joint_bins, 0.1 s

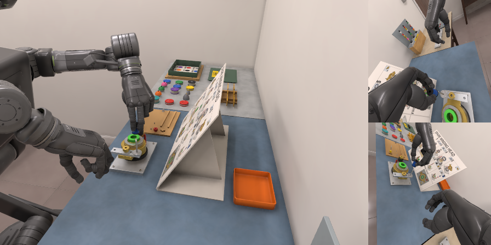R joints 121 80 -90 121 99 -70 9, 431 -289 163, 0 1 -100, 83 56 0, 22, tips 15 28 125, 24 65 125, 6 65 126, -10 40 66, -21 39 59. L joints 99 15 -68 91 84 -76 10, 495 -76 163, 0 1 -100, -41 91 1, 14, tips 15 -32 124, 23 -60 125, 6 -61 125, -10 -42 56, -22 -42 51. Torso joints 187. Base. Camera 619 -703 533, 2 87 -50, 100 -1 3

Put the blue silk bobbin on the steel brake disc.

128 128 128 128 128 128 128 58 128 128 128 128 128 128 128 128 128 128 128 128 128 128 128 127 127 127 128 127 129 128 1 128 128 128 128 128 128 128 128 128 128 128 128 128 128 128 128 128 128 128
